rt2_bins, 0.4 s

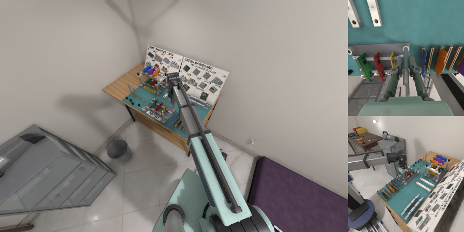R 526 558 126, 0 0 -100, 0 -100 0, 14. Base. Camera 15 210 826, 47 32 -82, 56 -83 0

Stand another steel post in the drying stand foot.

0 128 128 120 128 128 128 255 128 128 128
